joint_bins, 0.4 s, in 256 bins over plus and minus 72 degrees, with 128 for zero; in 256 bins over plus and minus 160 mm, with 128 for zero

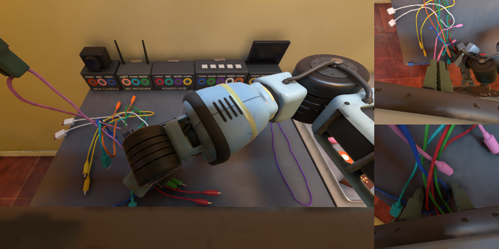R joints 114 2 -96 119 69 -79 65, 316 97 15, 15 22 -96, 81 -58 0, 52. L joints 160 52 -87 119 -53 103 -121, 355 213 322, 8 -4 -100, -25 -97 2, 3. Torso joints 386. Base. Head 0 55. Camera 194 0 428, 57 0 -82, 0 -100 0

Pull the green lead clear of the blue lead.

128 128 128 128 128 128 128 28 128 128 128 128 128 128 128 0 128 128 128 128 128 128
